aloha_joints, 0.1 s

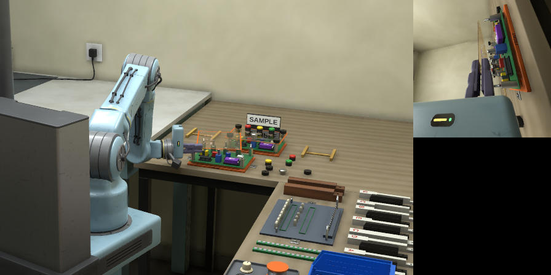R joints -20 66 8 93 106 -110 -76, 671 87 71, 66 -75 0, 0 0 -100, 3. Torso joints 579. Base. Camera -1161 -1027 775, 82 49 -30, 52 -85 4
[-0.357, 1.157, 0.132, 1.631, 1.854, -1.915, -1.331, 0.05, 0.579, 0.000, 0.000, 0.000]

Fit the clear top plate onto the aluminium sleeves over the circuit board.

[-0.356, 1.173, 0.128, 1.620, 1.857, -1.910, -1.323, 0.00, 0.579, 0.000, 0.000, 0.000]
